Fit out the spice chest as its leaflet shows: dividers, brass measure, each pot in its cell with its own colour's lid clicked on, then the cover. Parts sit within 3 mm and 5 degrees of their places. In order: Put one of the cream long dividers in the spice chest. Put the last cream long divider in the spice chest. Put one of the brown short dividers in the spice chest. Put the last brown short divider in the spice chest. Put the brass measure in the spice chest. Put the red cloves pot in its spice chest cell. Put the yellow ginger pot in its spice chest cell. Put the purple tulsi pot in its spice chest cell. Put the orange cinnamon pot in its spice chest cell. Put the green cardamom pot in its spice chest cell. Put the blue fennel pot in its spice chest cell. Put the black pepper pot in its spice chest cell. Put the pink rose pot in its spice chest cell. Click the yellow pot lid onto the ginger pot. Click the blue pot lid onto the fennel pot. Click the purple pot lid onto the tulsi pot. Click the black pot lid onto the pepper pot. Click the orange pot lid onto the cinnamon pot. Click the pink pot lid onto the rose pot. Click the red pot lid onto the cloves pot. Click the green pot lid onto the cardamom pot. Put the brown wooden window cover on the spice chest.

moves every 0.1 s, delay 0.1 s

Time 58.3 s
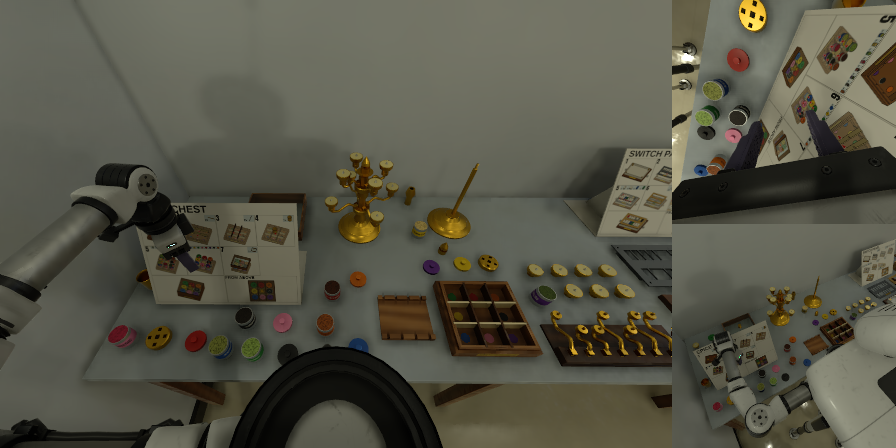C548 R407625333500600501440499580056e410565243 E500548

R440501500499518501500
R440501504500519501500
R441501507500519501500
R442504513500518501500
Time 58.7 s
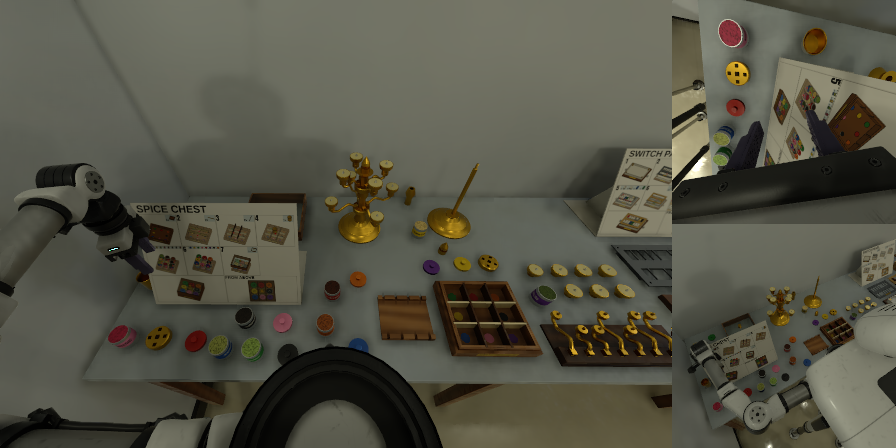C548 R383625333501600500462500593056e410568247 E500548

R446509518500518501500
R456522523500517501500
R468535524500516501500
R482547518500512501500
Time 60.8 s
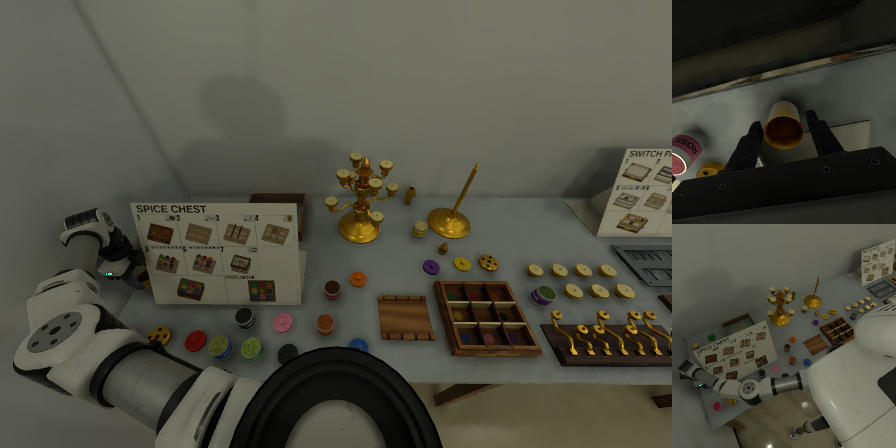C548 R357663343500600500499500600056e414590275 E500548

R500500500500499500460
R500500500500499500460
R500500500500500500500
R500500500500501500460
R500500500500500500490
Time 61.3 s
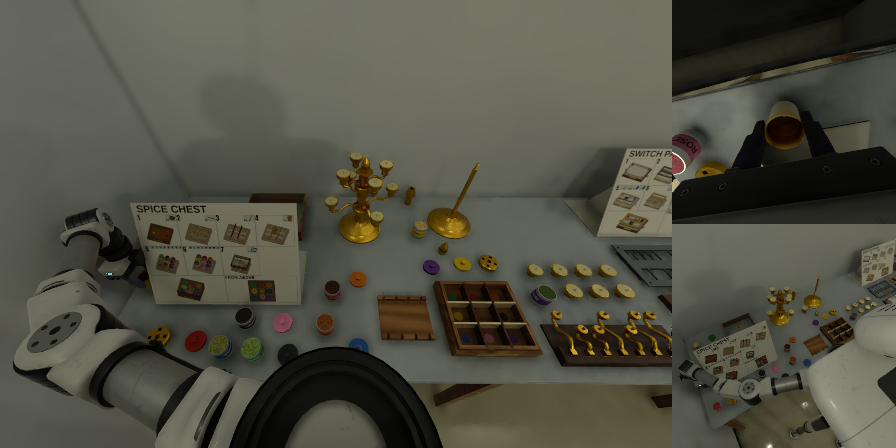C548 R357663343500600500498500600045e414590274 E500548

R500500500500500500490
R500500500500500500490
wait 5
R500491500
R500479500
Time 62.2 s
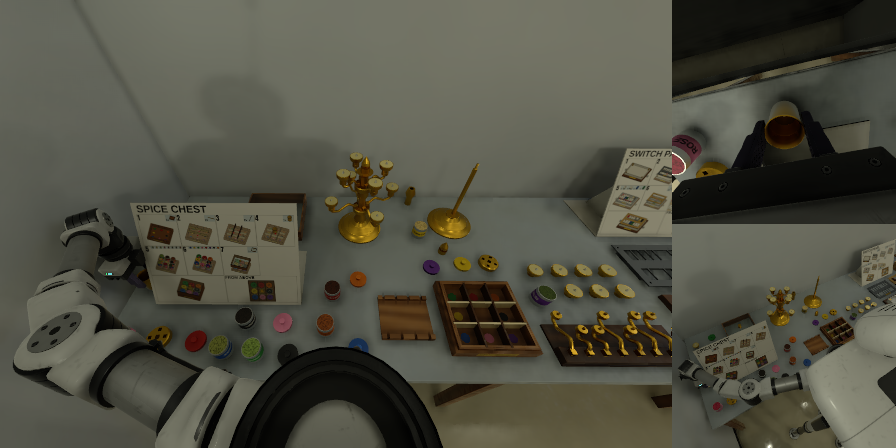C548 R357663343500600500498500600045e414590274 E500548

R500462500
R499450500
R499442500
R500440500
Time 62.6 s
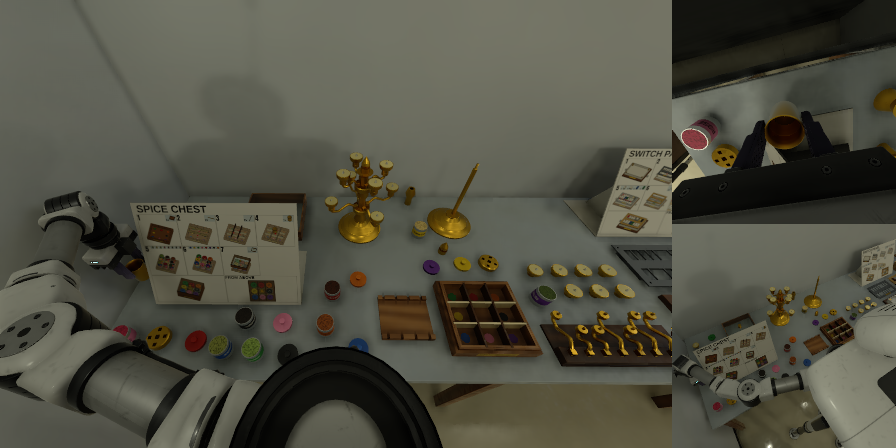C548 R357647343500600500499500600045e413583272 E500548

R504440498
R509442496500499500500
R523452491
R539464487e495481461
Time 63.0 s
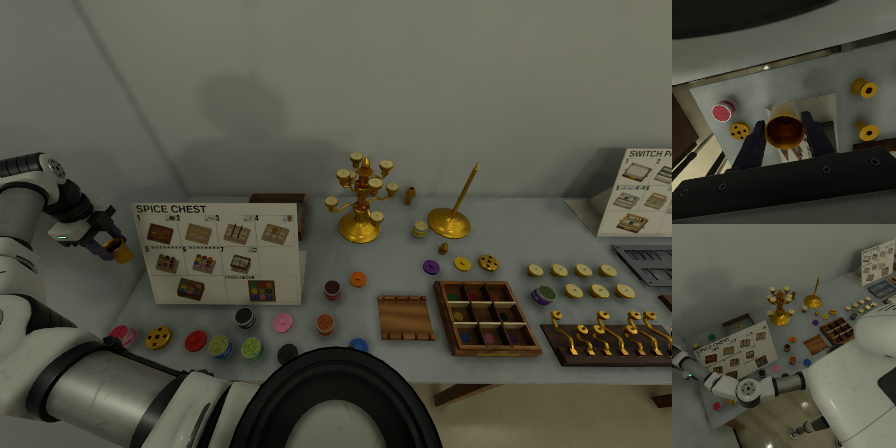C548 R360624342499600500498500600045e412571269 E500548

R551480483500500499500e495490454
R556490482
R559498483
R560499484
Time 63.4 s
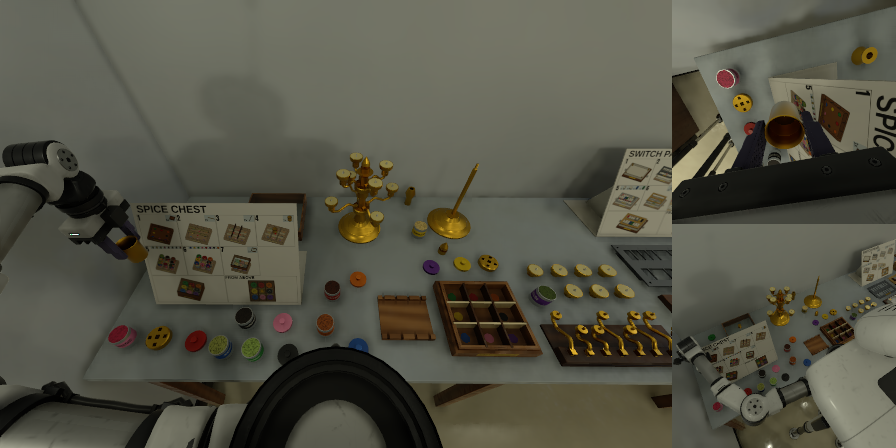C548 R380616335499600500498500600045e410565252 E500548

R560500486
R560500488501500499500
R561500489
R561500489
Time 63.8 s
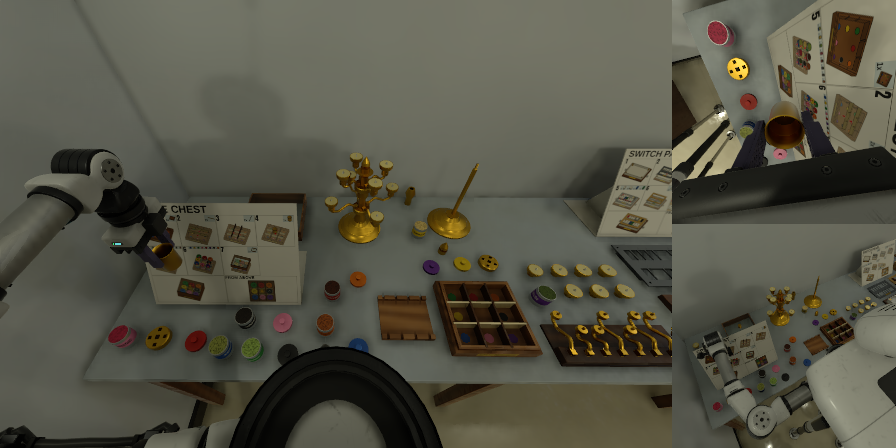C548 R404616330499600501498499600045e411563241 E500548

R561500491
R562500492
R562500493
R562499494
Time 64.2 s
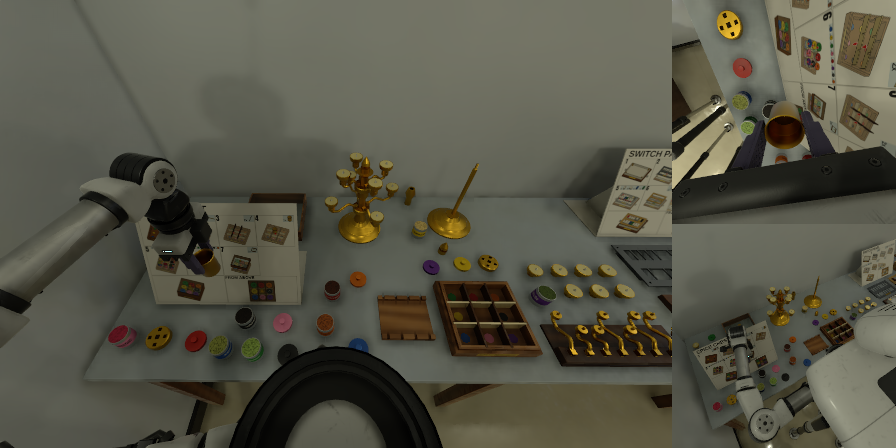C548 R428616326499600500498500600045e411561238 E500548

R562499495
R562500496
R561500496
R562500497
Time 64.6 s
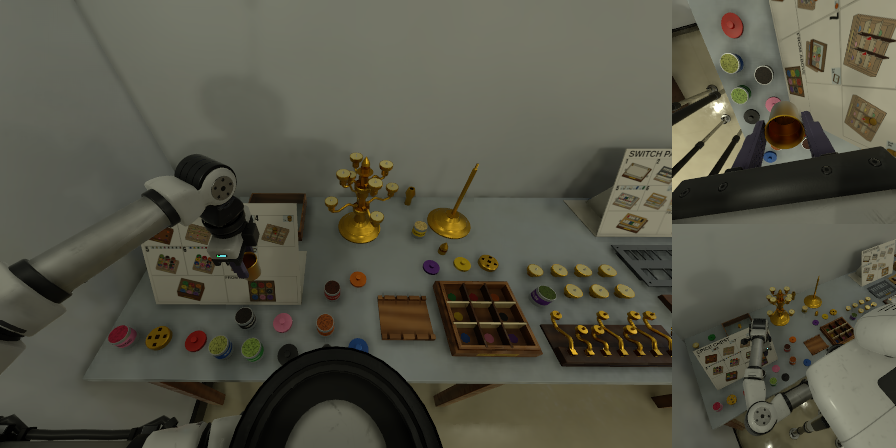C548 R453616324499600500498500600045e411558243 E500548

R562500497
R562500497
R561499497
R561499498
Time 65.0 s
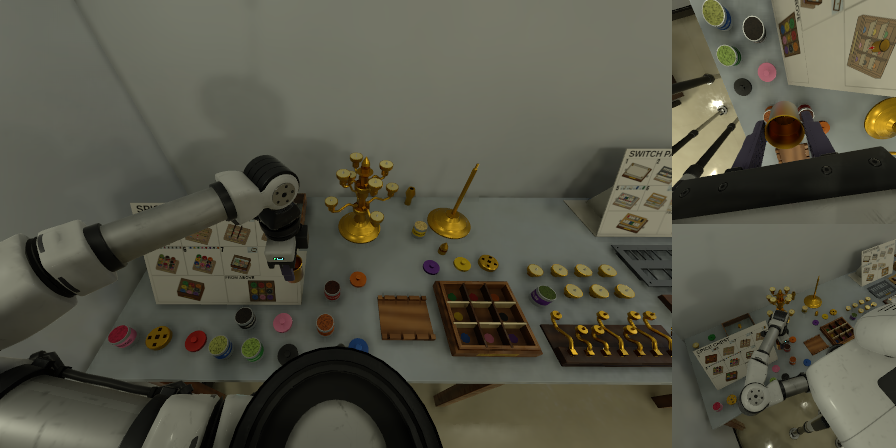C548 R477616323499600500498500600045e413554258 E500548

R561500498
R561500498
R561500499
R561500499e532504563
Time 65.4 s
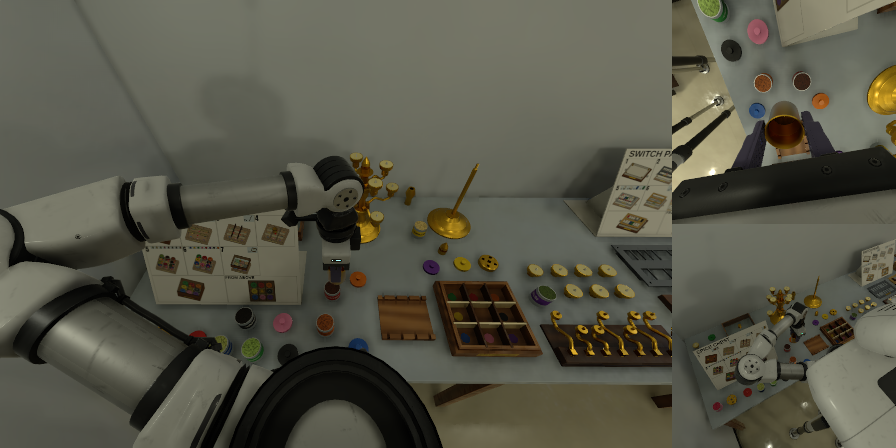C548 R502616322499600500498500600045e420548280 E500548

R561500499e536507562
R561500498
R560500499
R561501498e552509551
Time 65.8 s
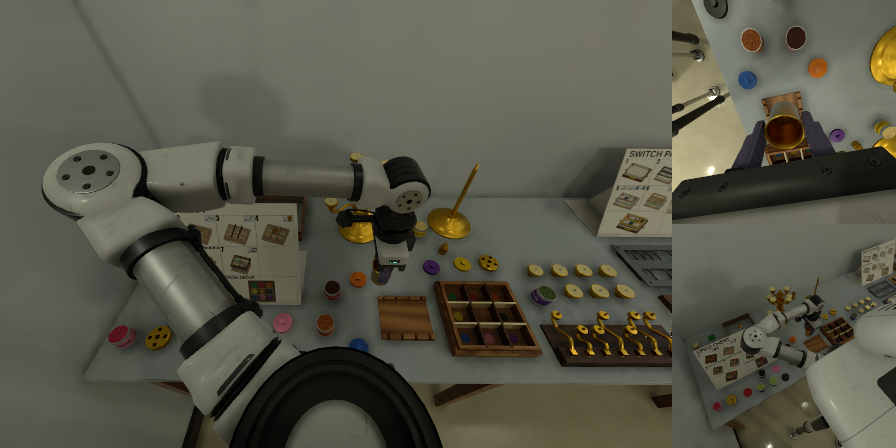C548 R526617322499600500498500600045e436548304 E500548

R561501499e555515548
R561502499
R560504498
R560506497
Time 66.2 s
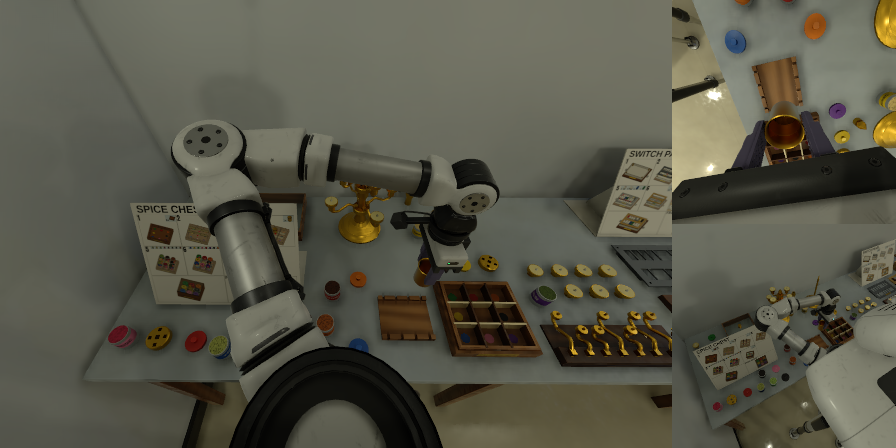C548 R551617321499600500498500600045e459550323 E500548

R559509497
R559513498
R557518497
R555523497
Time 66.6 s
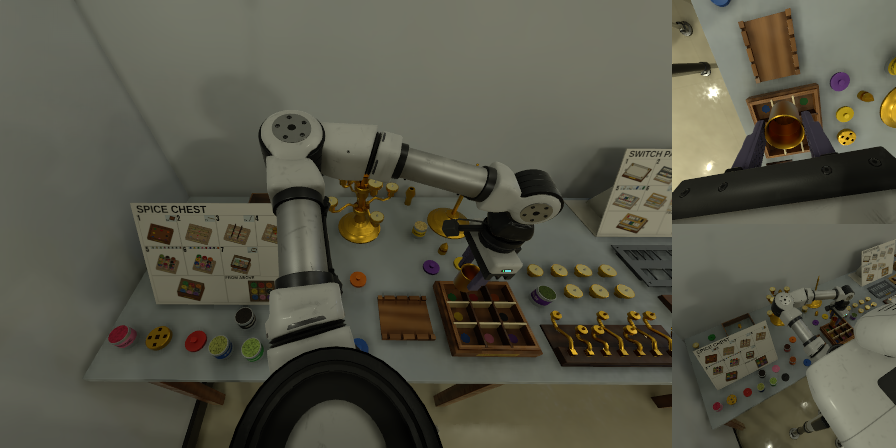C548 R575621320500600500498500600045e484551333 E500548

R550531497500501500500
R544539497
R534546497
R523548498
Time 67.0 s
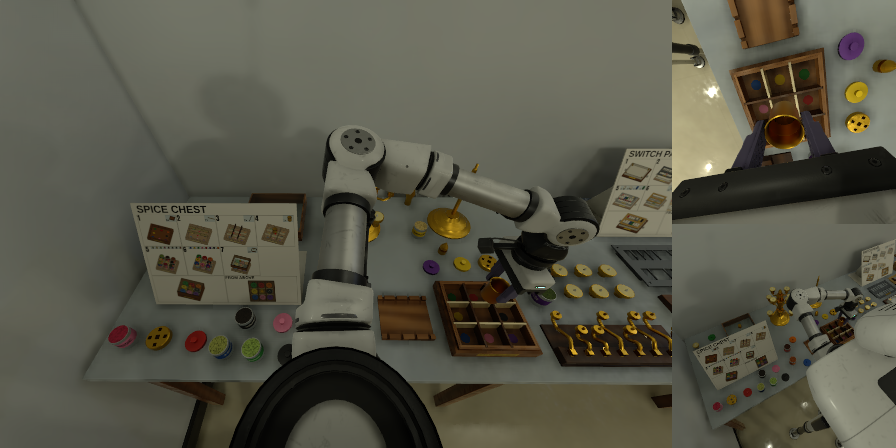C548 R594634319499600500498500600045e506558336 E500548

R511541500
R504530501
R500516501
hold
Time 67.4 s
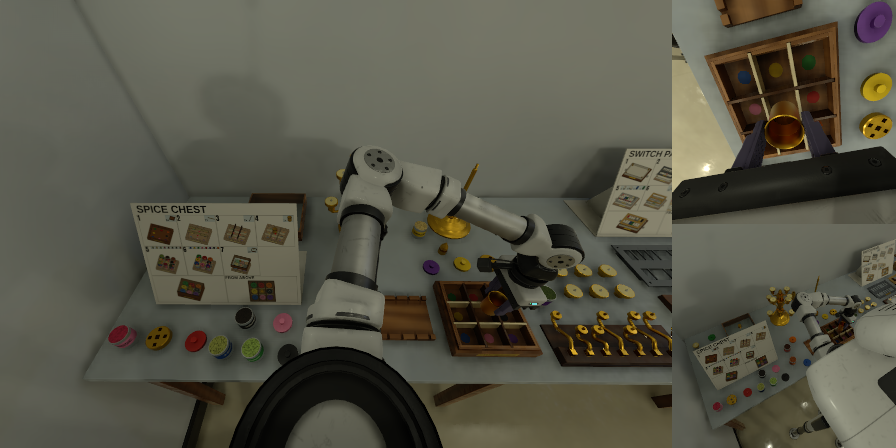C548 R599649319500600500498500600045e514567336 E500548

hold
R500500500
hold
R501503500
R503509499
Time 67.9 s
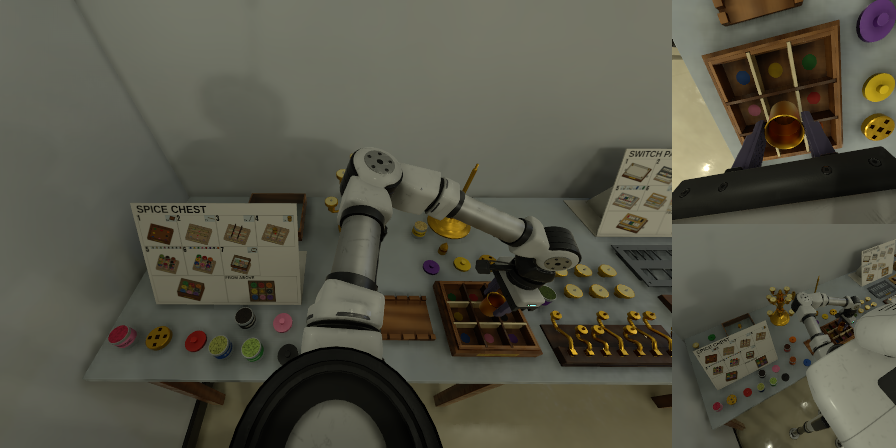C548 R599650319500600500498500600045e514568336 E500548

R503516498
R502521498
R500520499
R500516500
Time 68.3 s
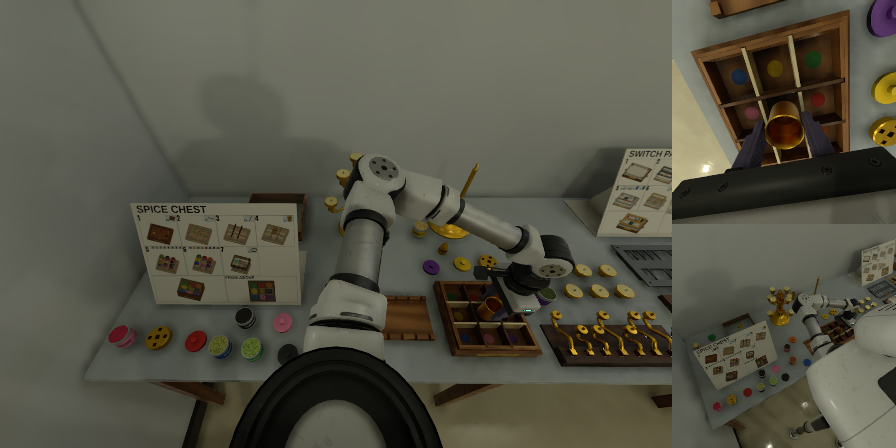C548 R600656319500600500498500600045e516571336 E500548

R500509500
hold
hold
hold
R500500500500500500511
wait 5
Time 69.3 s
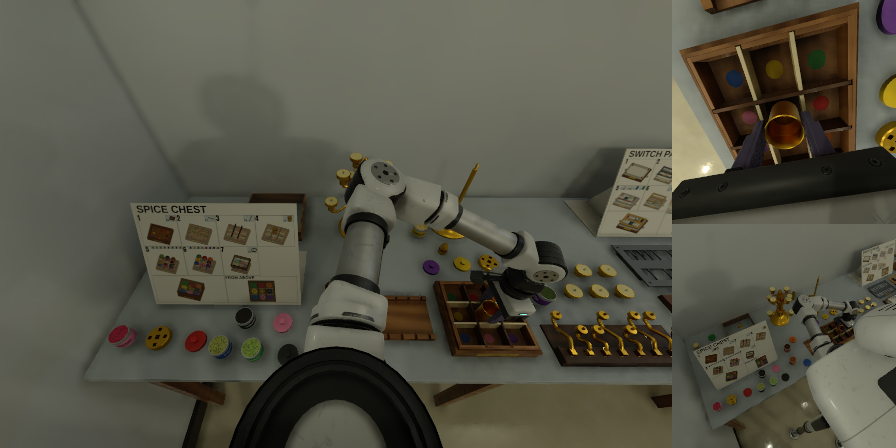C548 R600660319500600500498500600045e517574336 E500548

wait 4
R500500500500500500460
R500500500500500500460
R500500500500500500460
hold
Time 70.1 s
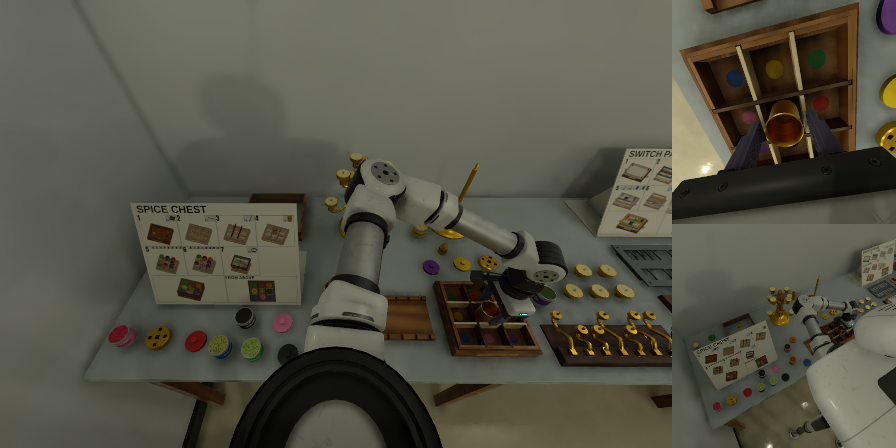C548 R600660319500600500498500600056e517574336 E500548

R500500500500500500460
R500500500500500500490
R500500500500500500490
R500500500500500500490
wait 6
R499499500
hold
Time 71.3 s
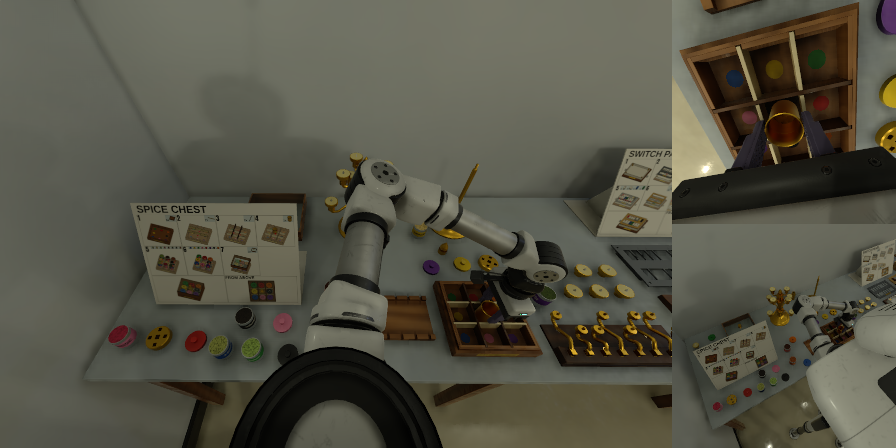C548 R600660319500600500498500600045e517574336 E500548

R499499500
R499500500
hold
hold
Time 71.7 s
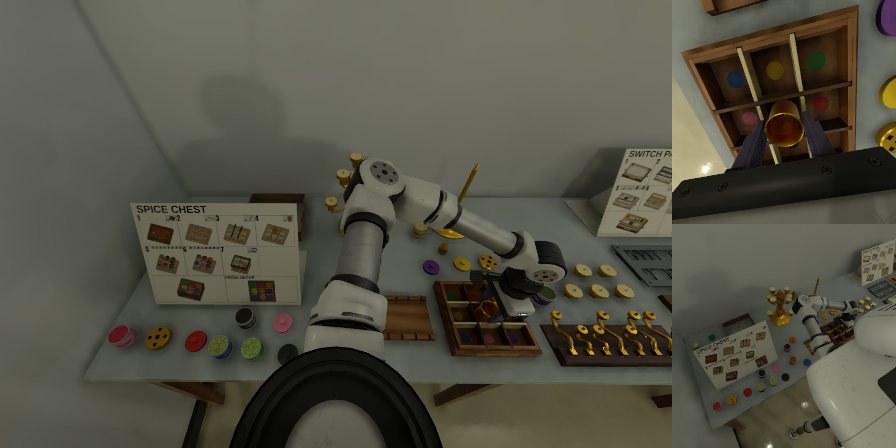C548 R600660319500600500498500600045e516574336 E500548

hold
R500500500500500500511
hold
hold
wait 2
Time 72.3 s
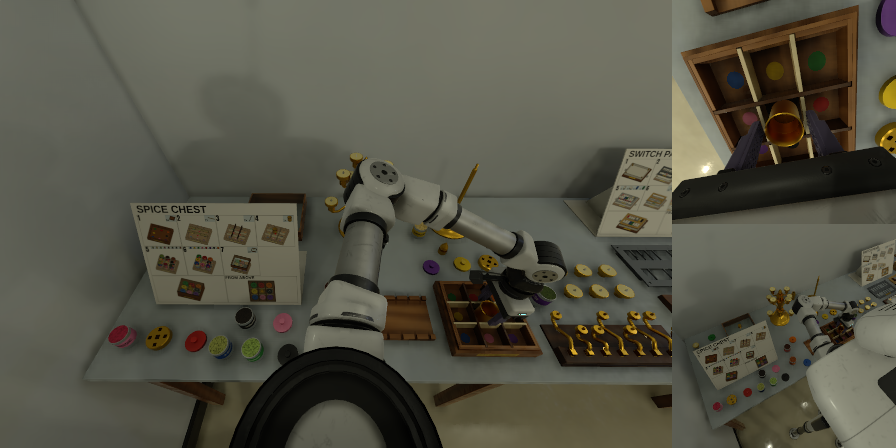C548 R600660319500600500498500600056e516574336 E500548

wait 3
R500491500
R498481501
R487471503500501500500
R473469504500504500500
R457478508500508500500
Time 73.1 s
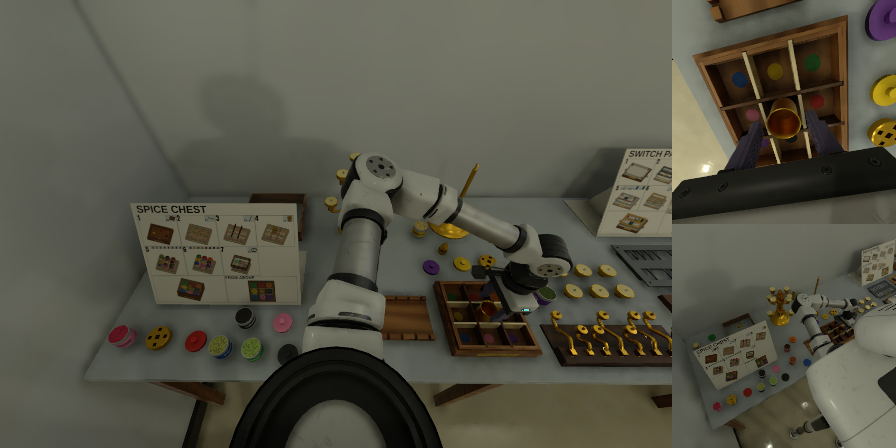C548 R598653319500600500499500600056e513570337 E500548

R446490509500511500500
R441499510499513500500
R440500509499514500500
R440500509499514500500
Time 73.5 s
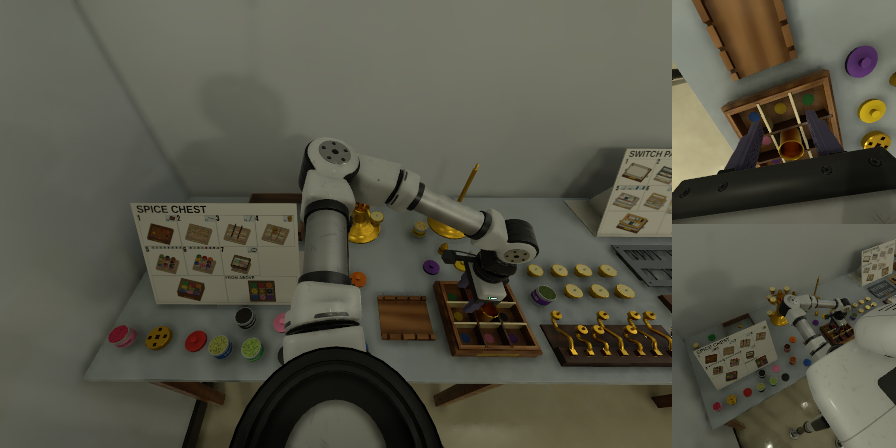C548 R578648322500600501513499599056e493564337 E500548

R440500509500514500500
R441500510500514500500
R441500510500514500500
R441500510500514500500e442495471
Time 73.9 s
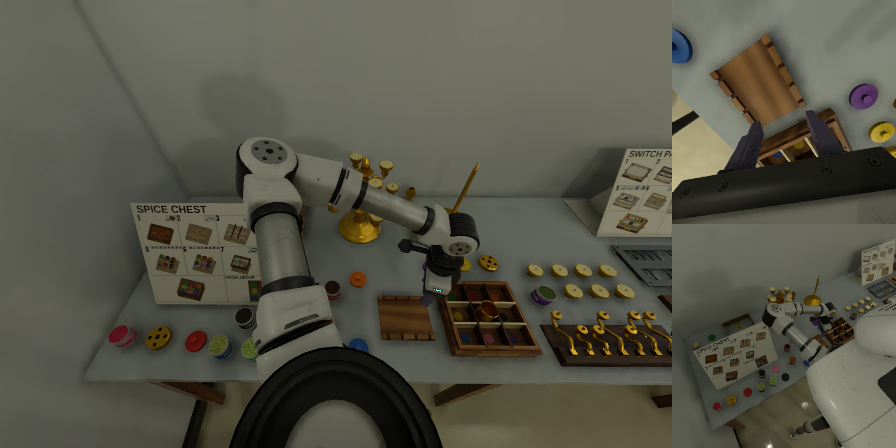C548 R554648326501600501532499595056e468561331 E500548

R441500510500514501500e445495468
R441499510500514501500
R441499510500515500500
R441500510500515500500
